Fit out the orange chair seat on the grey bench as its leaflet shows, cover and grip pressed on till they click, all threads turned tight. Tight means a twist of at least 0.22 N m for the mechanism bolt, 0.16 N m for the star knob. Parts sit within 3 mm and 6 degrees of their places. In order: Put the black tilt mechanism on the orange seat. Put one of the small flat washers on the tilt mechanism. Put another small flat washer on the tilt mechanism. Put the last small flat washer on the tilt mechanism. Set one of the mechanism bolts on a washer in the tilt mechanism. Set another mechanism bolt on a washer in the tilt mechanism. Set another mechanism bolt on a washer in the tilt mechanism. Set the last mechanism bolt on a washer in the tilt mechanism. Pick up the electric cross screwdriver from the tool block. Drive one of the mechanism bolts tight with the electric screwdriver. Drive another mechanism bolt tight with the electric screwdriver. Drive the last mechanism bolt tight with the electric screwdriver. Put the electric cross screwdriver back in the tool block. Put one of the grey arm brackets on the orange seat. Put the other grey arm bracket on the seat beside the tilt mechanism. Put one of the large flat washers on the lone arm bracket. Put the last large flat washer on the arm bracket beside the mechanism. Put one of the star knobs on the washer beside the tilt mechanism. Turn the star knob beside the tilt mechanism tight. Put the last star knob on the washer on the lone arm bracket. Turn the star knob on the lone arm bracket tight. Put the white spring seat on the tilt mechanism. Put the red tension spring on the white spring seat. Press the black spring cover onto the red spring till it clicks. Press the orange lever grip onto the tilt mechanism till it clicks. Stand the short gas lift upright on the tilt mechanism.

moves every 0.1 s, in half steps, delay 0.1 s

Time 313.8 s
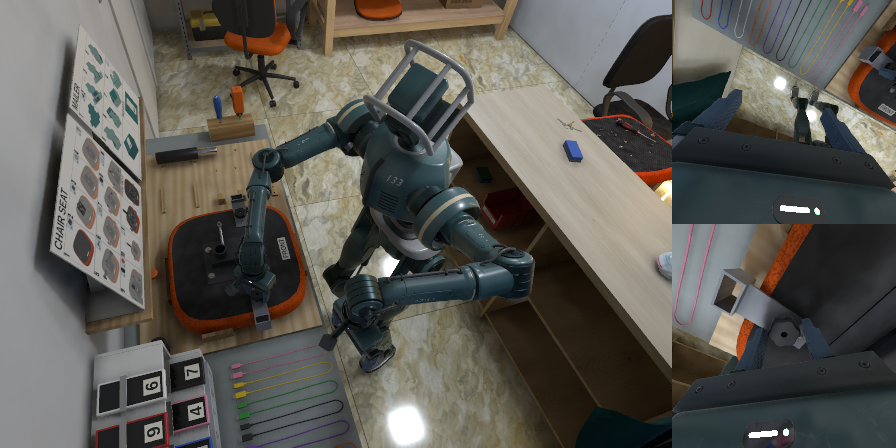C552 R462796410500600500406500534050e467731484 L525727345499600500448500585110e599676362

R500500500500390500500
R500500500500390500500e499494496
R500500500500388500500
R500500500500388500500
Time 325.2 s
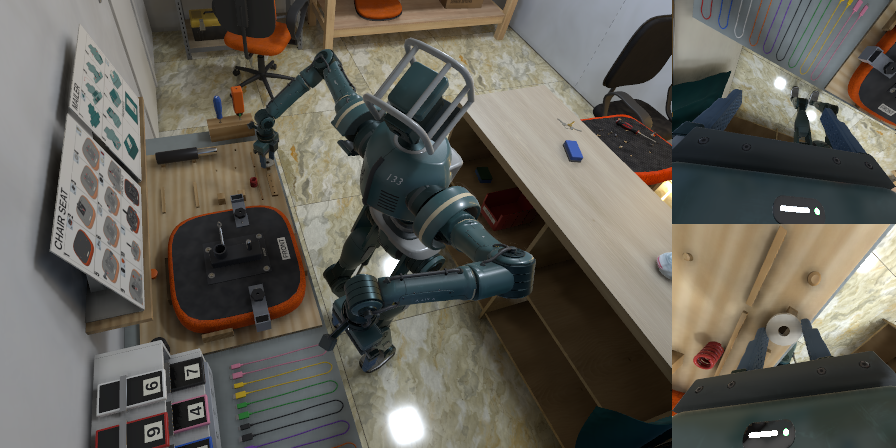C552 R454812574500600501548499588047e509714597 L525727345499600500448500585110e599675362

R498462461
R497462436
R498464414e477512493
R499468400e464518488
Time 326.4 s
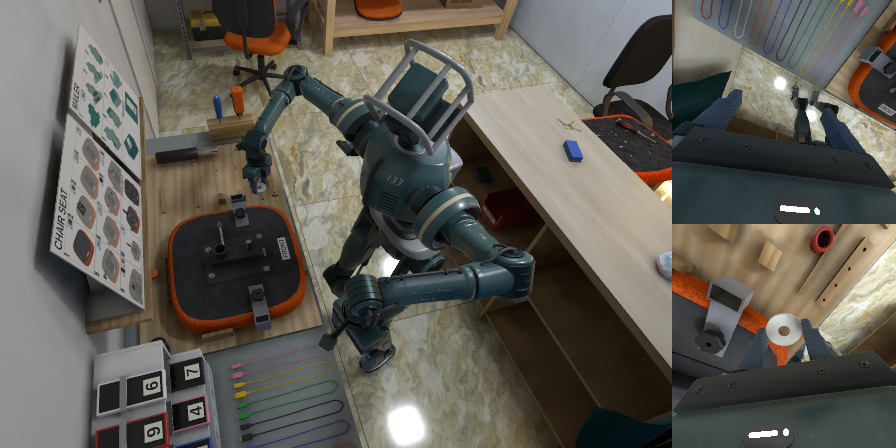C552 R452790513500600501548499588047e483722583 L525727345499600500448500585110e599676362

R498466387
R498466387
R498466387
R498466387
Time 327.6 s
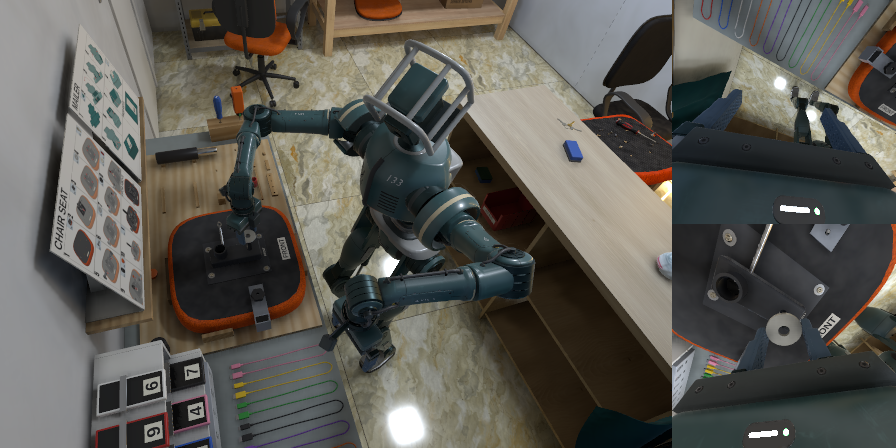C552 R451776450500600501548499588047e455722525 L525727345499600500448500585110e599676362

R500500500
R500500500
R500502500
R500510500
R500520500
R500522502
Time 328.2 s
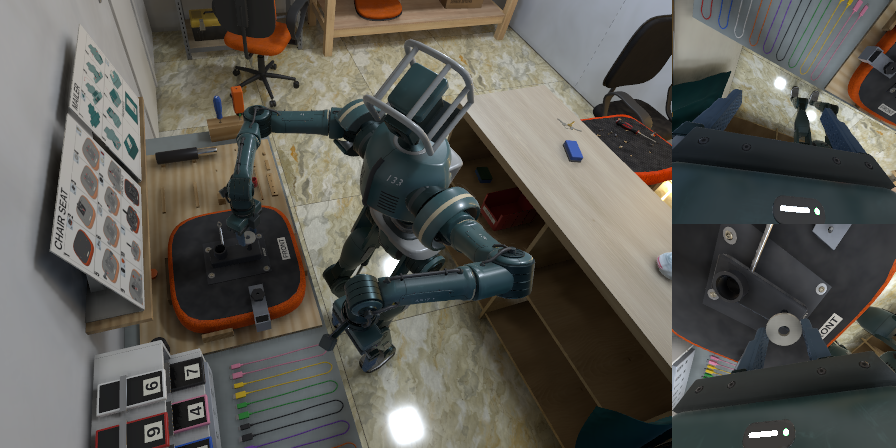C552 R451777450500600500548499588047e455723524 L525727345499600500448500585110e599676362

R500522502
R500528500
R500536500
R500540500
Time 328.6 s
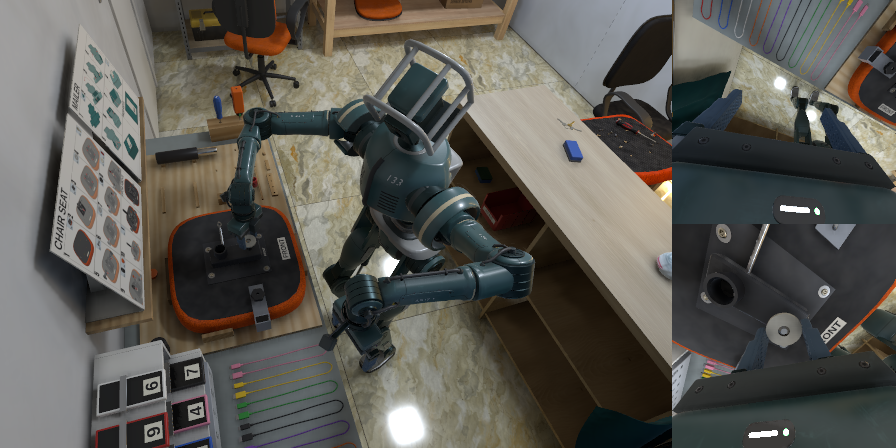C552 R451782450500600501548499588047e455725524 L525727345499600500448500585110e599676362

R500538500
R500530500
R500518500
hold
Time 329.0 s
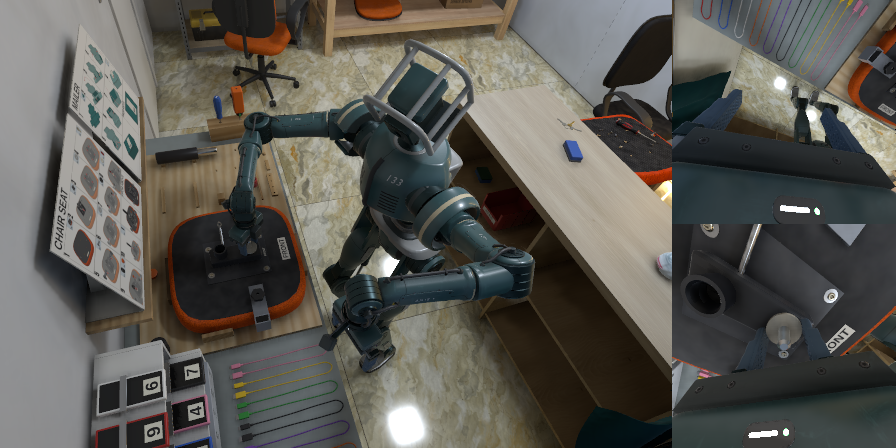C552 R451790450500600501548499588047e456729524 L525727345499600500448500585110e599676362

R500502500
hold
hold
R500500500500500500511
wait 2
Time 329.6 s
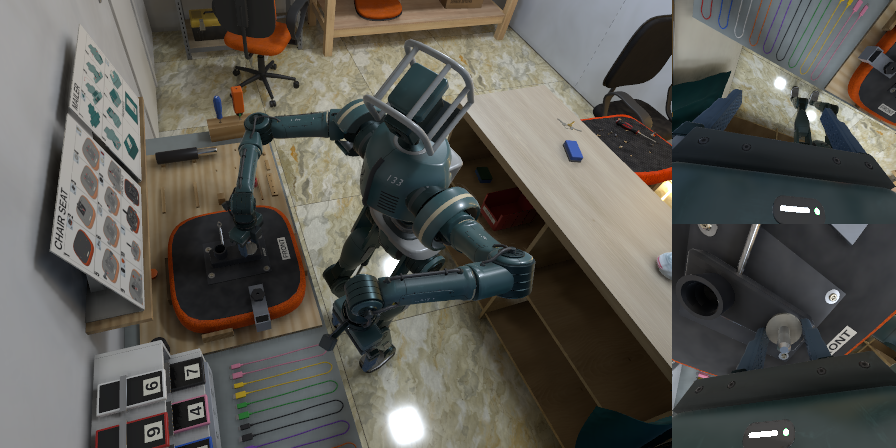C552 R451791450500600501548499588050e456730524 L525727345499600500448500585110e599676362

hold
R498490500
R498472500
R500446502500500500486e497472503
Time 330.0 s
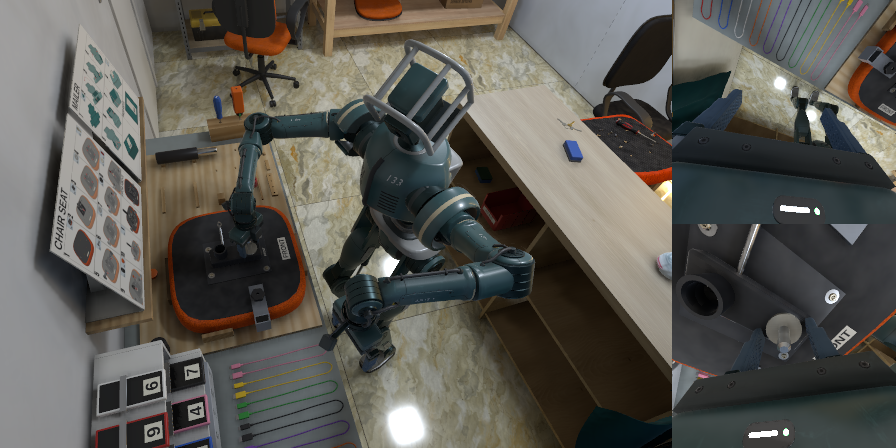C552 R451790450500600501548499588058e456729524 L525727345499600500448500585110e599676362

R501424506e497460505
R497428532500492500500e499466533
R492462574500482500500e505478573
R487490606500476500500
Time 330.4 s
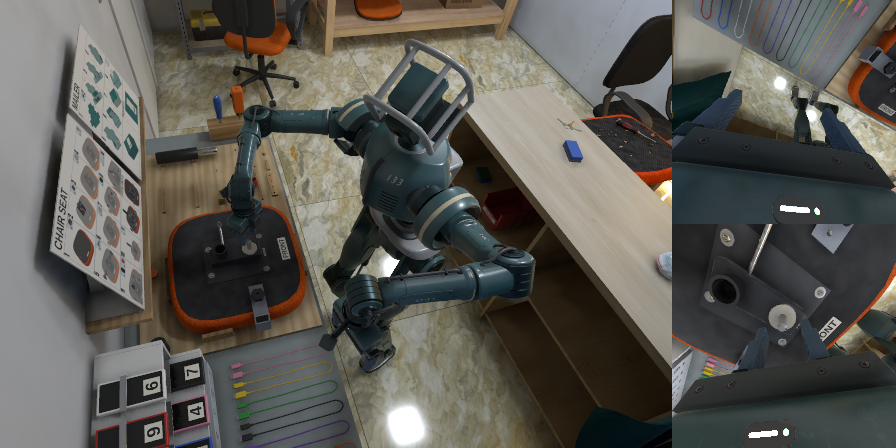C552 R451777453500600500546500589044e455723527 L525727345499600500448500585110e599676362

R487504616500472500500
R489512616502472500500
R489516616502472498500
R488518614500472498500
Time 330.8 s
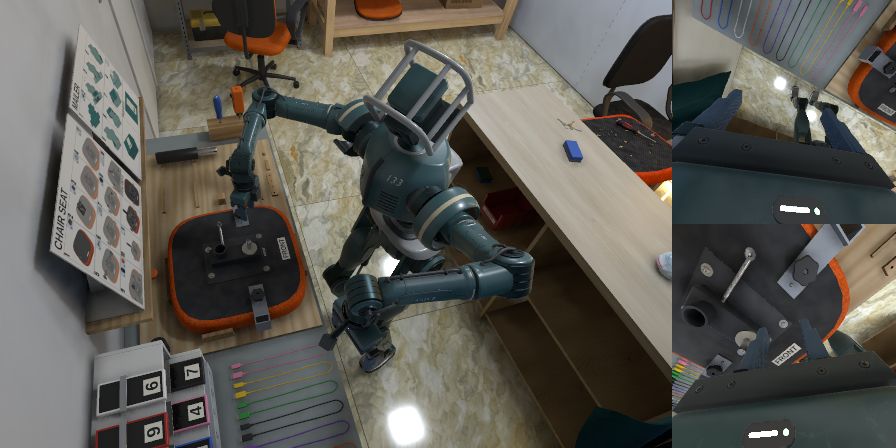C552 R448776477499600500528500596044e460722551 L525727345499600500448500585110e599676362

R488518614500472500500
R487516616502472500500
R488516614502472500500
R488518614500472500500
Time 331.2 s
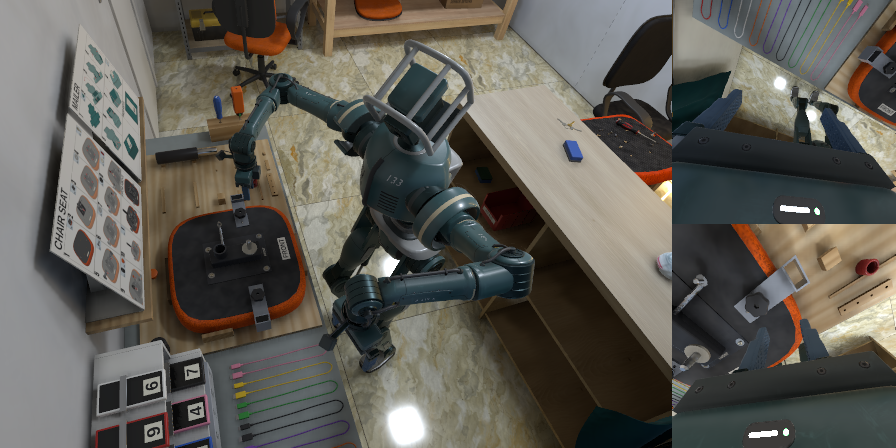C552 R446780503500600501507499600044e472722572 L525727345499600500448500585110e599676362

R488522614500472498500
R488530612502474498500
R489542608502474500500
R490556592500476500500
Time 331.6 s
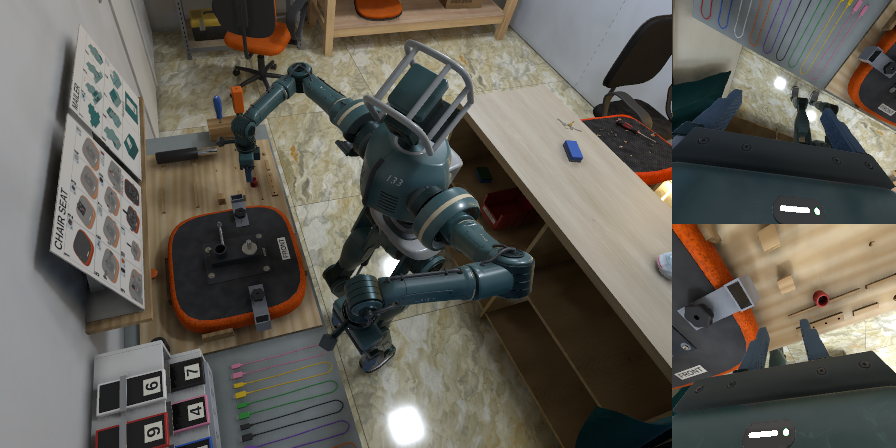C552 R443785528500600501486499599044e487720586 L525727345499600500448500585110e599676362

R493570570500482500500
R495568544500490500500
R498556520
R499536504
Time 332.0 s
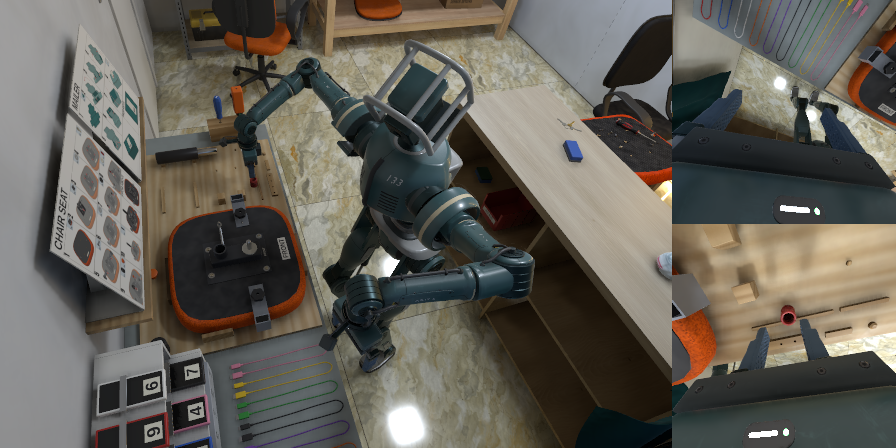C552 R442798544501600501473499596044e494719591 L525727345499600500448500585110e599676362

hold
hold
hold
R502516500
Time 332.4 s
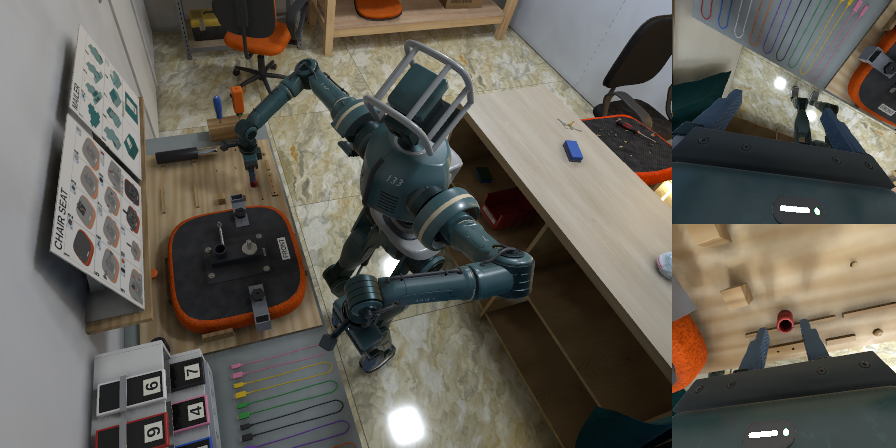C552 R441803545501600501472499596044e493720590 L525727345499600500448500585110e599676362

R503532503
R505538503502498500500
R503534503
R504528501
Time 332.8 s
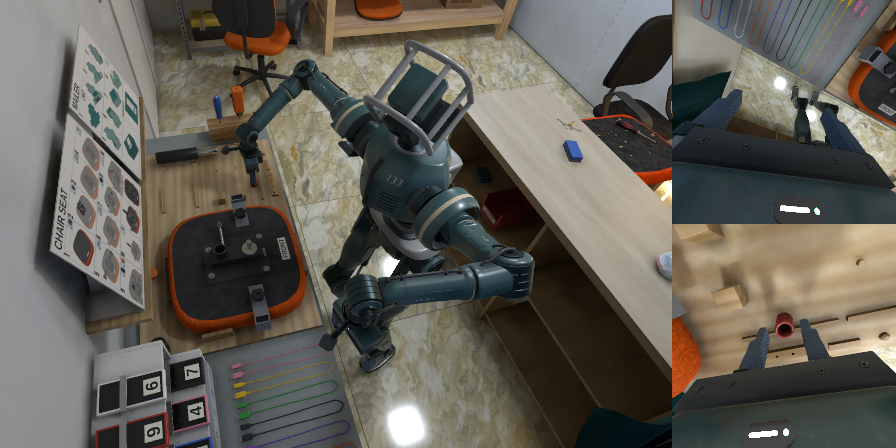C552 R442808545500600502472499596044e492720589 L525727345499600500448500585110e599676362

R502520500
R502510500
hold
hold
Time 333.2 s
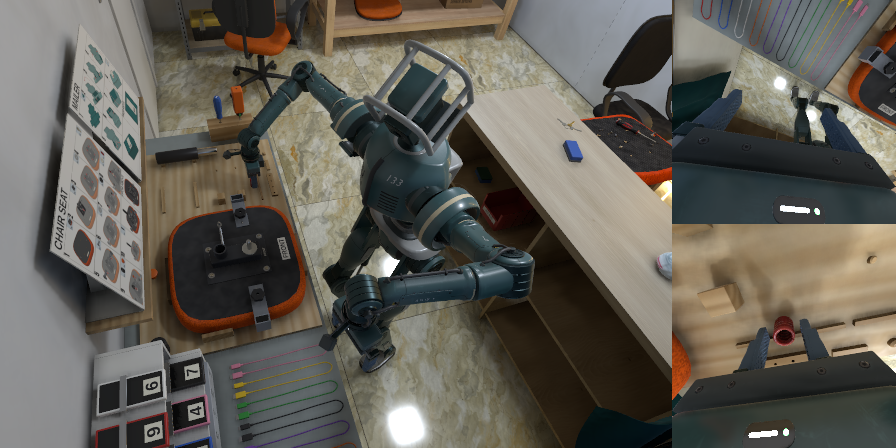C552 R443813545500600502472498596044e490721588 L525727345499600500448500585110e599676362

R500500500500500500460
R500500500500500500460
R500500500500500500460
R500500500500500500467
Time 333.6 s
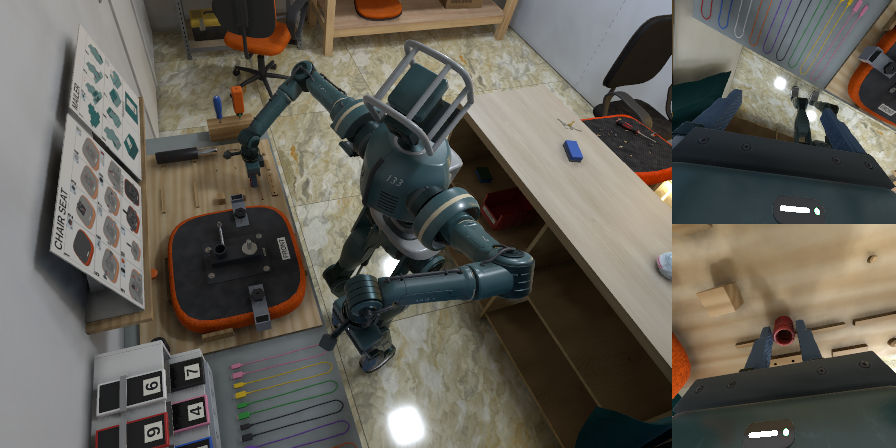C552 R443813545500600502472498596029e490721588 L525727345499600500448500585110e599676362

hold
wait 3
R496492499
R494484499
R494470499
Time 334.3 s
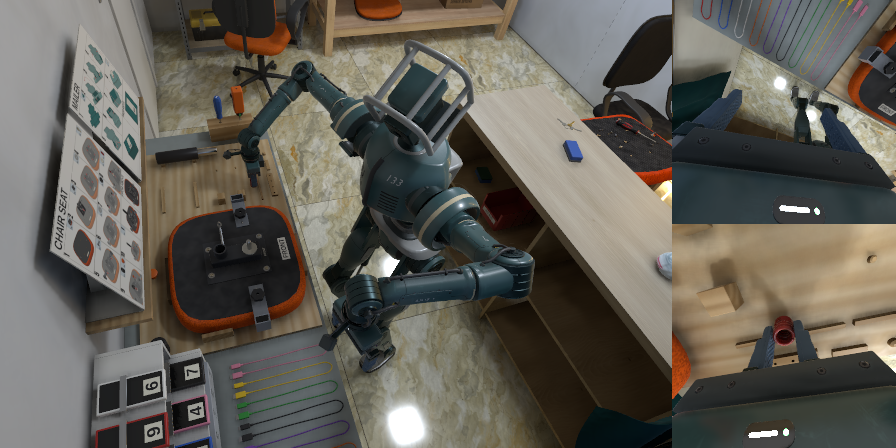C552 R443812545500600502472498596027e490721588 L525727345499600500448500585110e599676362

R498454498
R499432494
R499418484
R505428448
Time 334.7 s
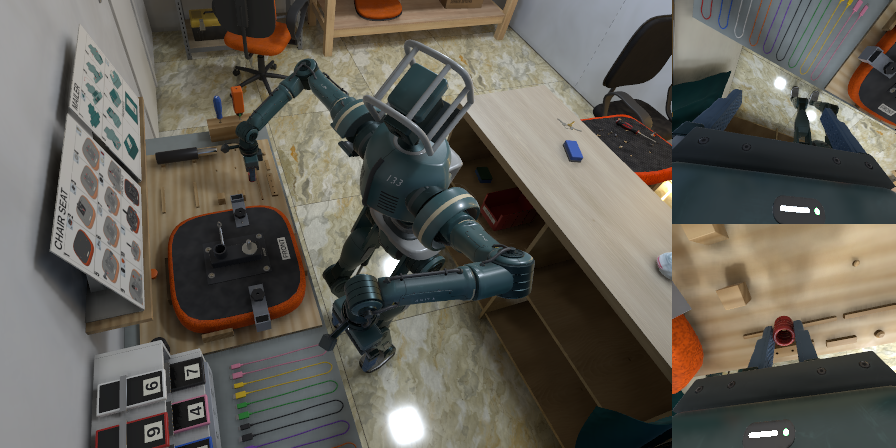C552 R442802544500600502472498596027e493719590 L525727345499600500448500585110e599676362

R510444408
R510460388
R511466382e433510449 Le500500498
R513470382
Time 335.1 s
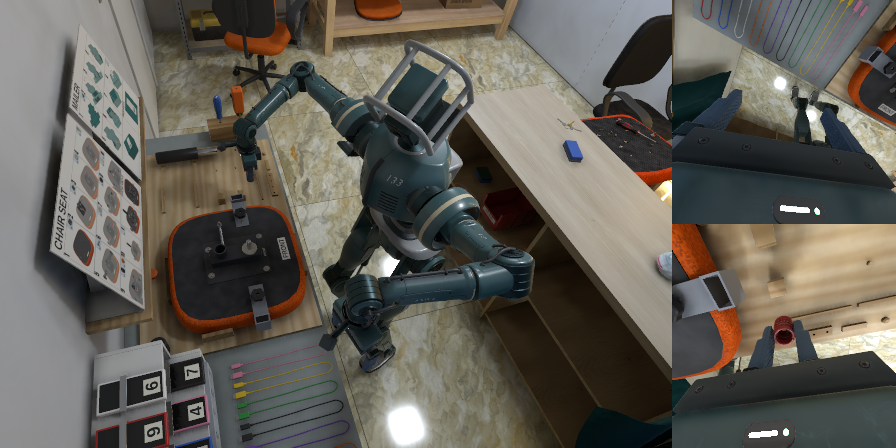C552 R443789527500600502472498596027e486721586 L525727345499600500448500585110e599676362

R511472382
R514476380
R511474382
R512472380e440500407
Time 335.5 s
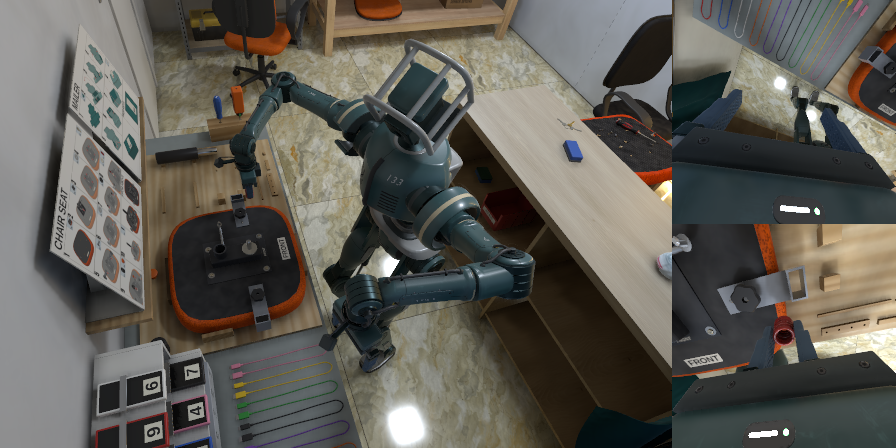C552 R446784501500600502472498596027e471723570 L525727345499600500448500585110e599676361

R514472380e446494398
R513474382e455490396
R511474382
R512474388
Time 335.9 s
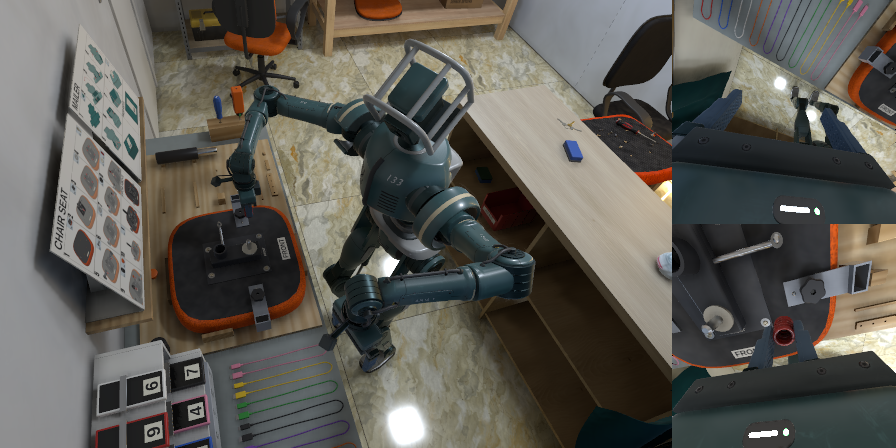C552 R449778475500600502472499596027e459722548 L525727345499600500448500585110e599676361

R512476398
R508482424
R505488450
R501494476
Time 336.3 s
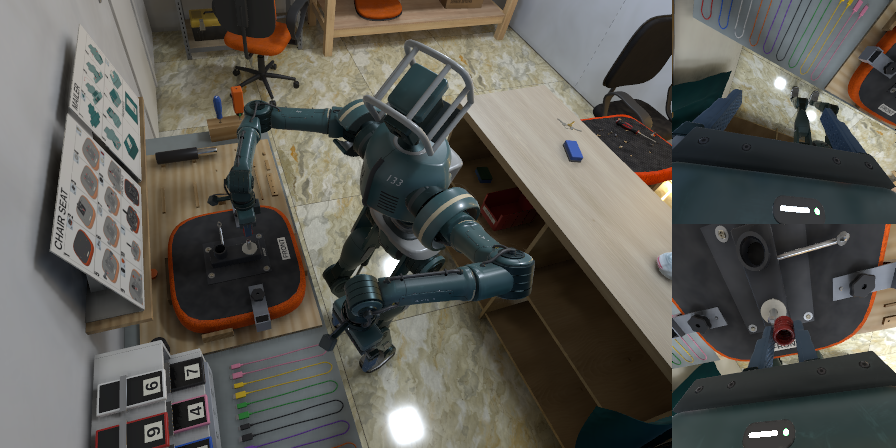C552 R451773453500600502472499596027e455721527 L525727345499600500448500585110e599676362

R500498492
hold
hold
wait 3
R502500502
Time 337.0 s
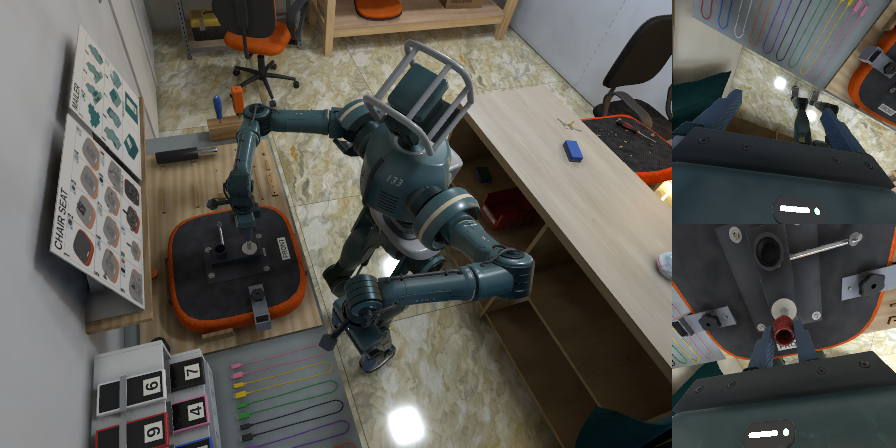C552 R451772450500600501472499596027e455720524 L525727345499600500448500585110e599676362

hold
hold
hold
R498510500500500502500
R498520500
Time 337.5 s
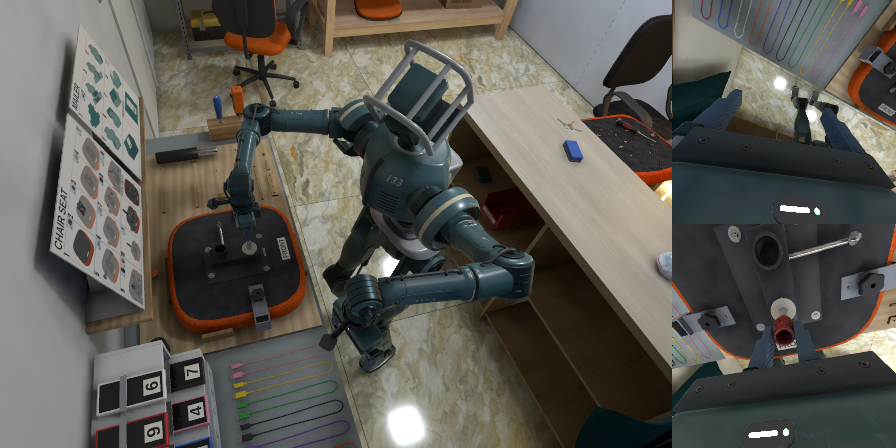C552 R451772450500600501472499596027e455720524 L525727345499600500448500585110e599676362

R500524500
R500522500
R500526500
R500530500
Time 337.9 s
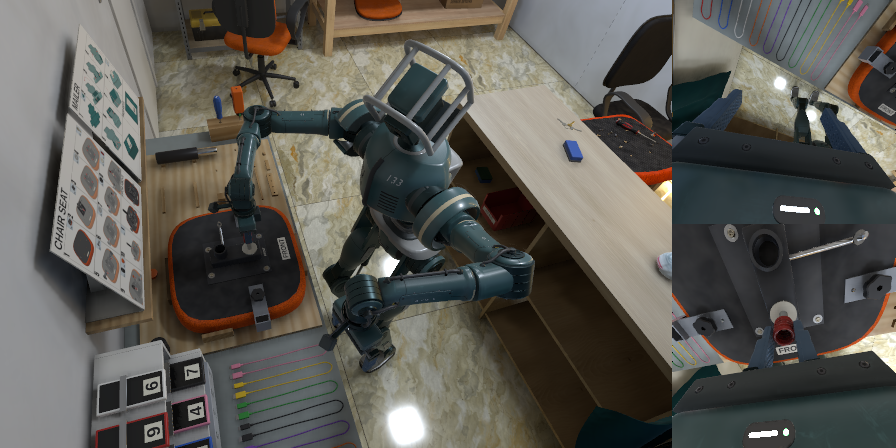C552 R451777450500600501472499596027e455723524 L525727345499600500448500585110e599676362

R500534500
R500534500e500506498
R500526500e500504498
R500514500
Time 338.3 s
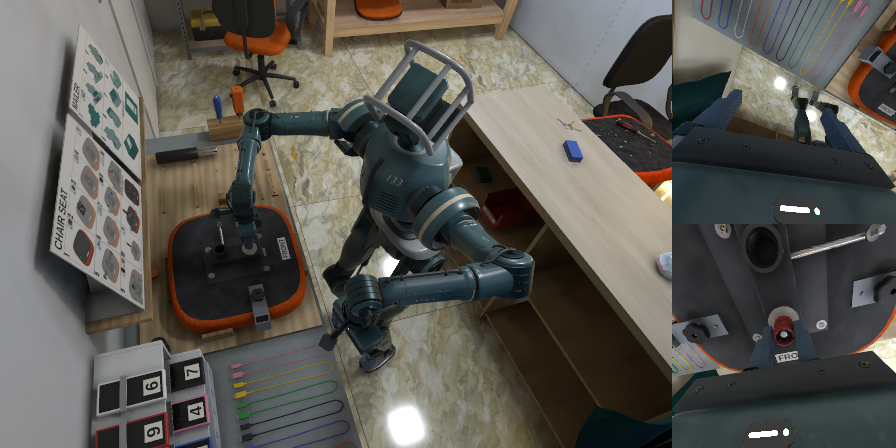C552 R451784450499600501472499596027e455725524 L525727345499600500448500585110e599676362

R500508500
hold
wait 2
R500504500500500502511
hold
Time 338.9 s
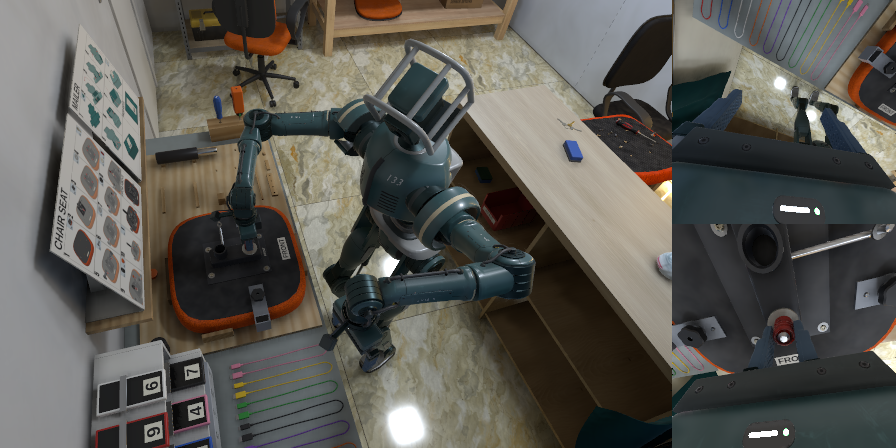C552 R451786450499600501472499596027e455726524 L525727345499600500448500585110e599676361

hold
hold
R500488500
R500470500
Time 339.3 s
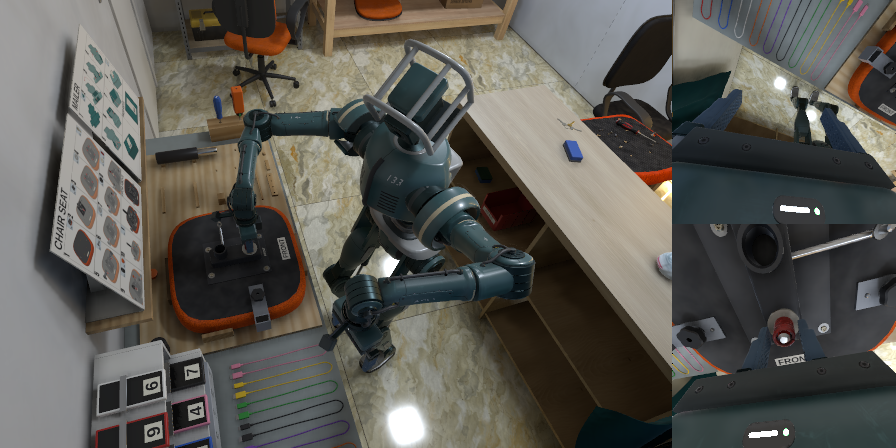C552 R451786450499600501472499596038e455726524 L525727345499600500448500585110e599676361

R492454507500502500500
R482450519499502504500
R461464541498502508500
R437492564497504512500
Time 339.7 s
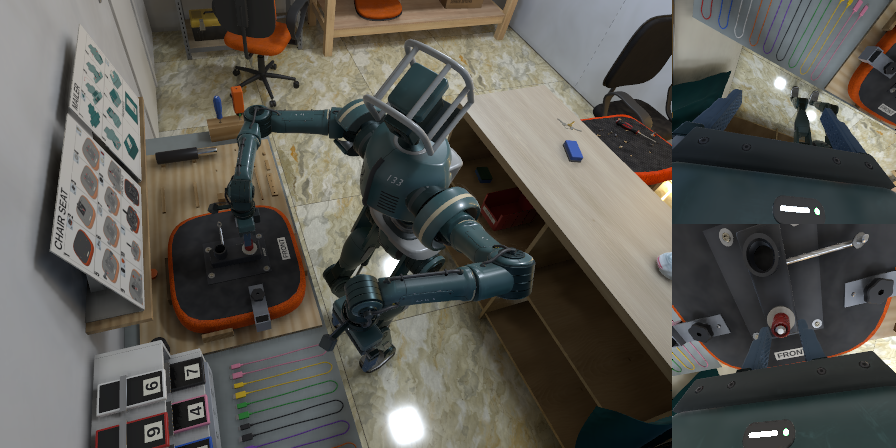C552 R449778452497600500473499596038e455722526 L525727345499600500448500585110e599676361

R423510580497506516500
R421516583496506518500e516498579
R418516587498506518500e519498574
R418514585498506518500e521500566
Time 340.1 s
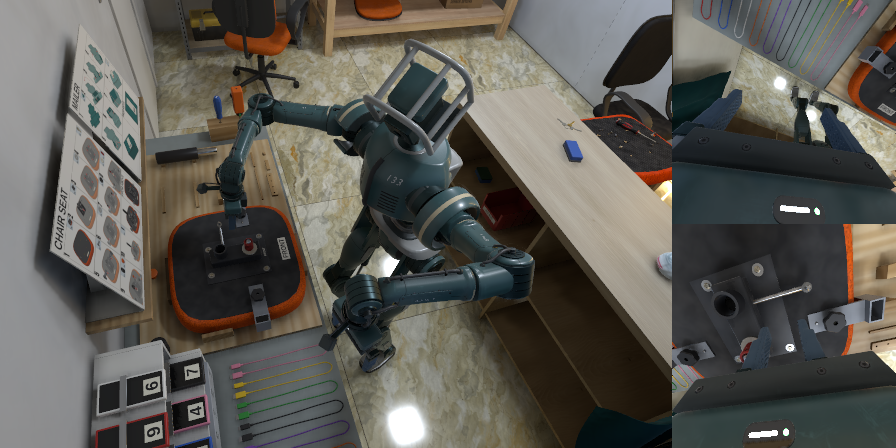C552 R434778468486599498477499597038e457722542 L525727345499600500448500585110e599676361

R416516584496506518500e522502560
R416518584496506518500
R423520580497506516500
R429522573497504516500
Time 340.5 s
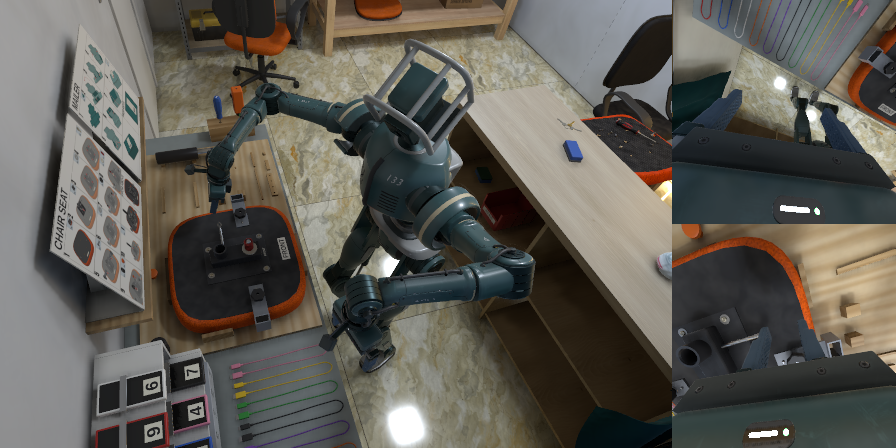C552 R416782487474596497481498598038e462722556 L525727345499600500448500585110e599676361

R442526559499504514500
R465528538
R484522519499502504500
hold
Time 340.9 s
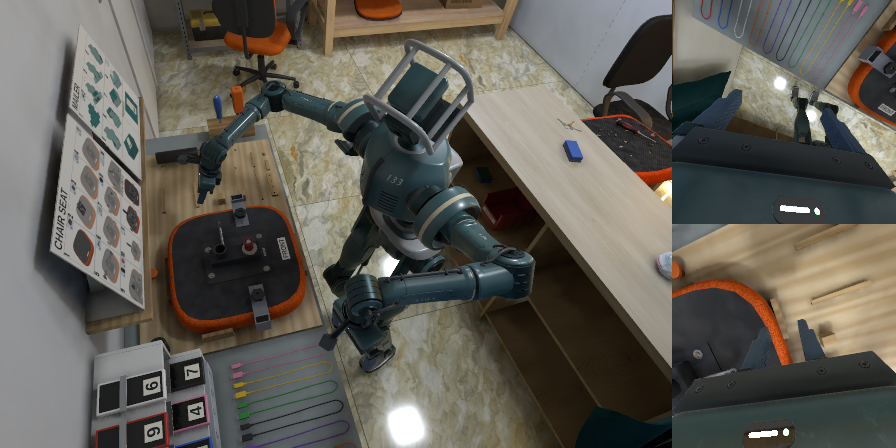C552 R404787500465594497484497599038e465725562 L525727345499600500448500585110e599676361

R500502500
hold
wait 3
R500500498
hold
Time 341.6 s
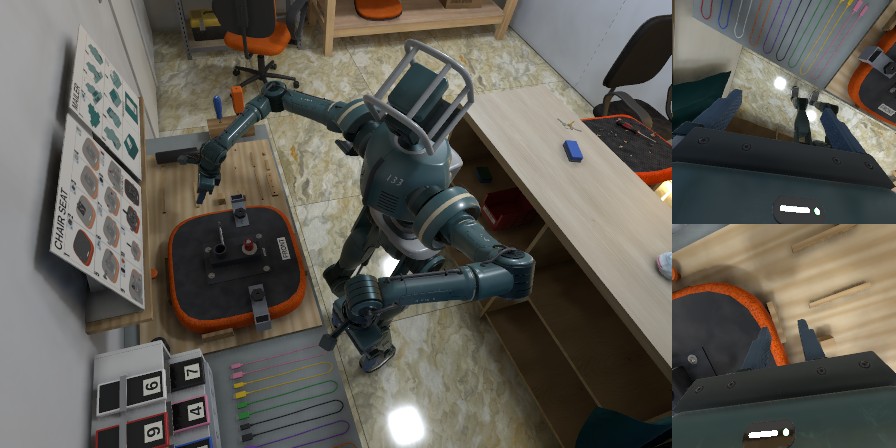C552 R403789500464593497485498599038e466725562 L525727345499600500448500585110e599676361

hold
hold
B500500503
B501501511
B502503523
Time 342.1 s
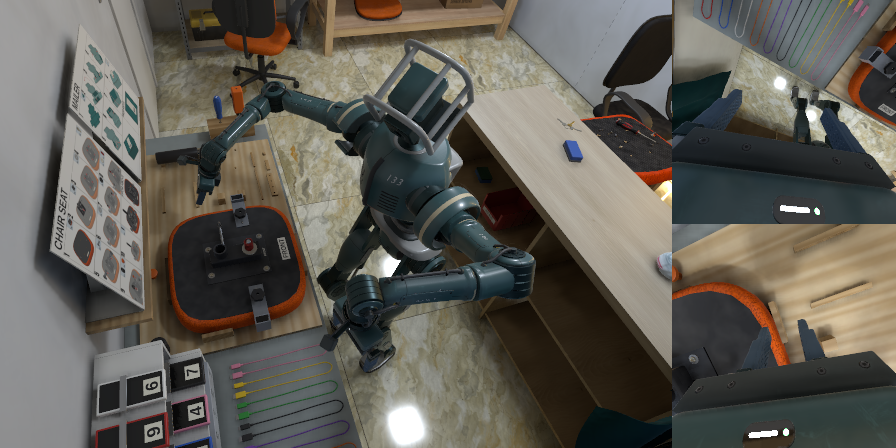C552 R403789499464593496484498599038e465725562 L526727344499600500447500585110e599676362

R500498498 B503504536
B503505547
B504506556
B504507564
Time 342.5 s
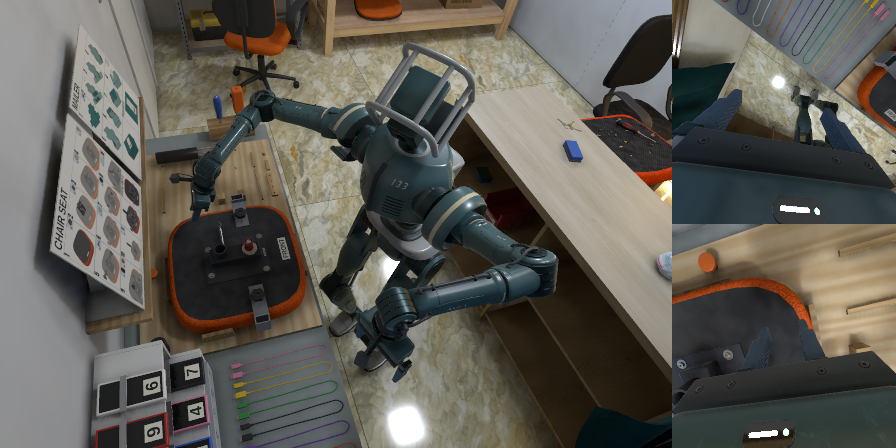C552 R402788476465593492472498596038e458725548 L543727337499600500438500578110e611676363

B505508570
B505508574
B505509576
B505509576
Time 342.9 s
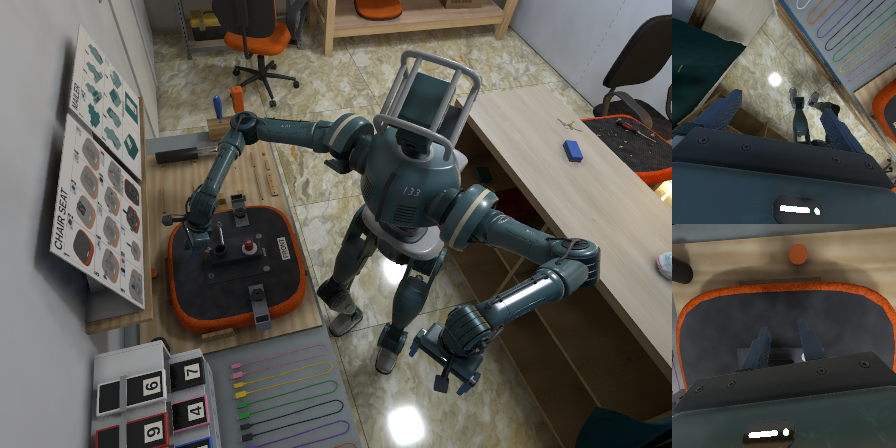C552 R407788435468593485452498588038e446725519 L574727330499600500422500563110e635676369

B505508575
B504507570
B504507563
B504506555
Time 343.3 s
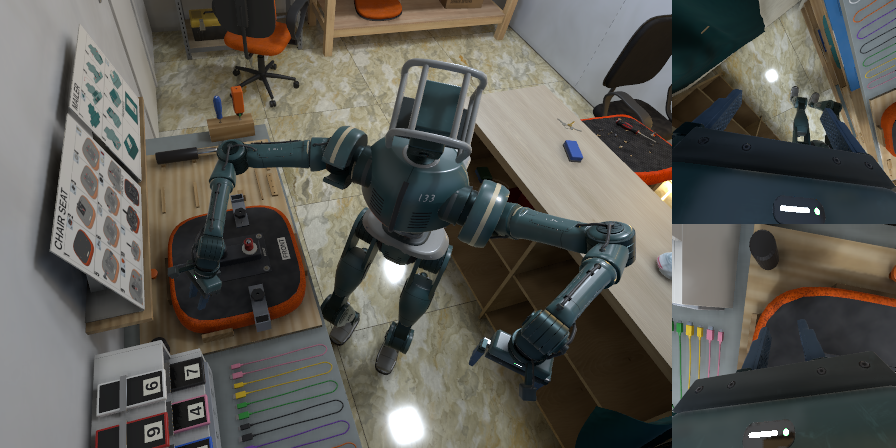C552 R421788396472593478434498575038e441725485 L608727330499600499410500544110e659676382

B503505545
B502504534
B502502522
B501501510
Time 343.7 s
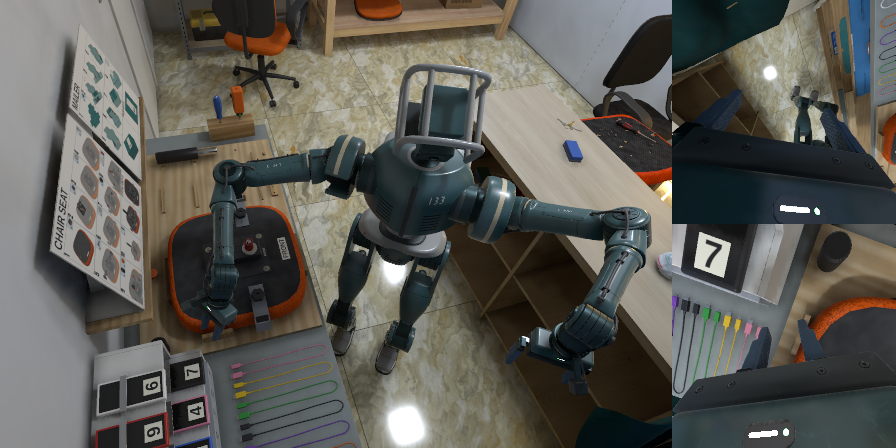C552 R434788375475593475425498566038e442725464 L627727333499600499405500533110e672676392

hold
hold
hold
hold
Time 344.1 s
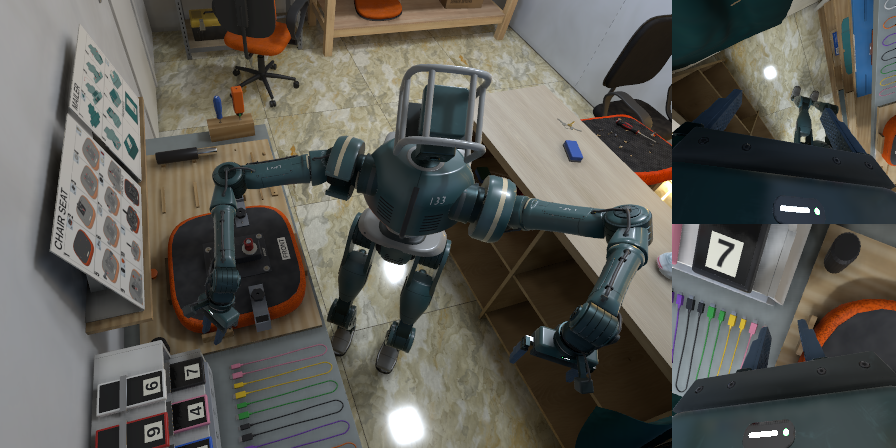C552 R434788374475593474425498566038e443725461 L628727334500600499405500532110e674676394

R484502515495502505530
R465504529488504510500
R433510535485506511500
R408516527485508511500
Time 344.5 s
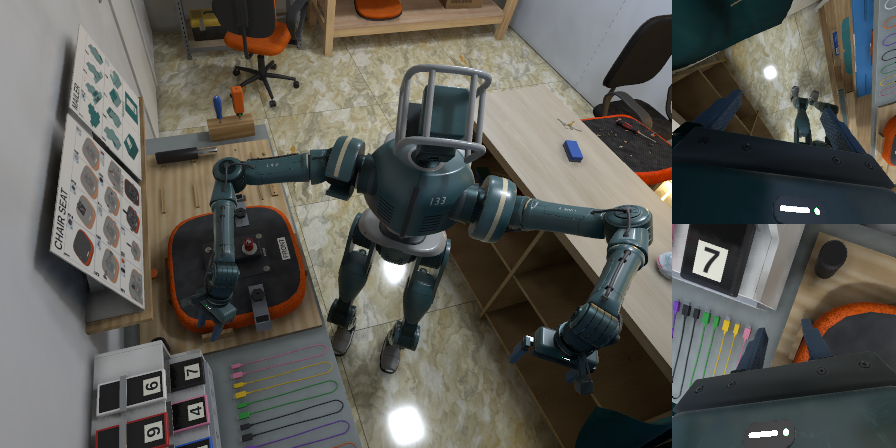C552 R429789378470590469426498567052e442725466 L628727334500600499405500532110e674676394

R398522507490506508500
R402524489
R416526484498500502500
R430530491
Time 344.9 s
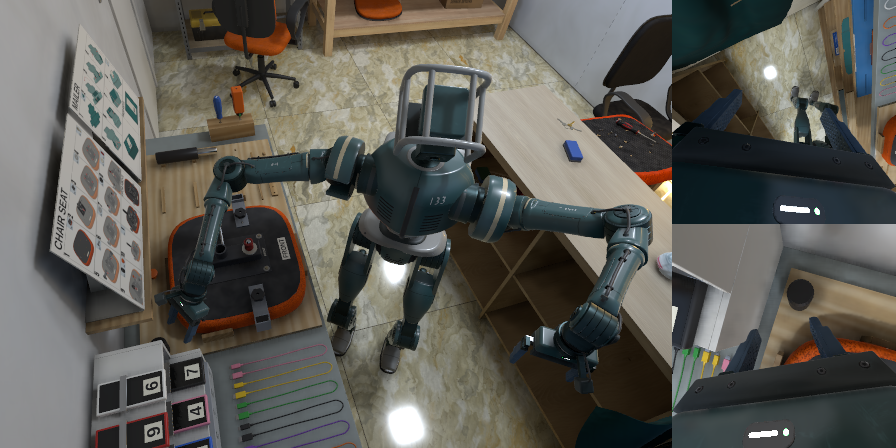C552 R408794379465587466428498570068e442727469 L628727334500600499405500532110e674676394

R447532499
R463528502
R479516502e502500490
R494506501
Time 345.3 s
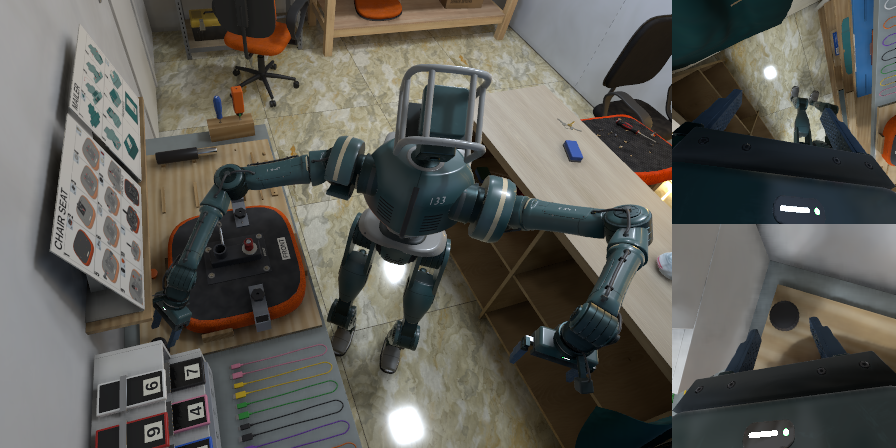C552 R397800379465587465428499570068e443730465 L628727334500600499405500532110e674676394

hold
hold
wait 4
R498500502
hold
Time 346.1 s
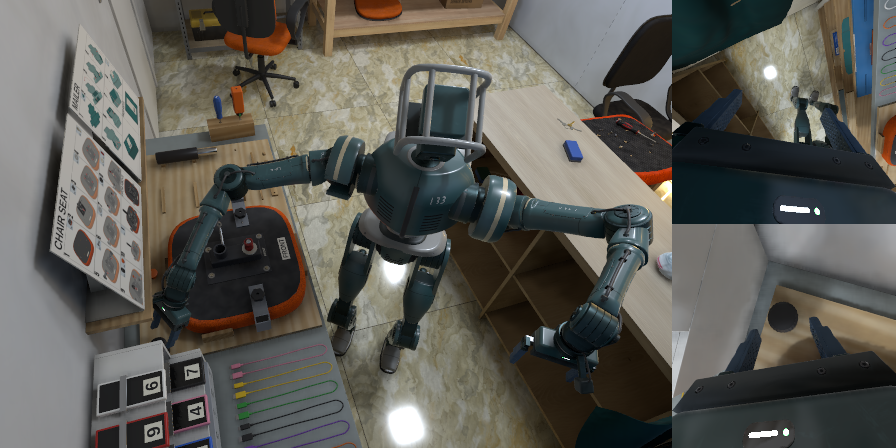C552 R397800379464587465428499570068e443729464 L628727334500600499405500532110e674676394

R500500500
hold
R497510495
R490526488
R485538483
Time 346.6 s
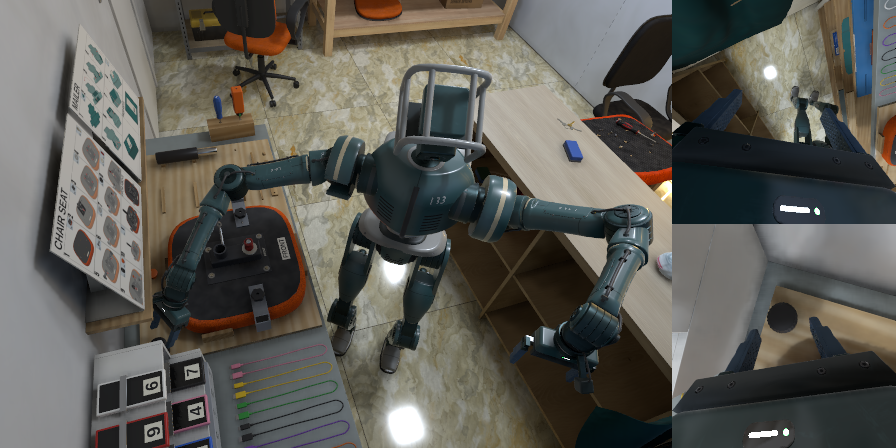C552 R396801378464587465428499570068e443730463 L628727334500600499405500532110e674676394

R484544480
R485536484
R490526490
R495516495
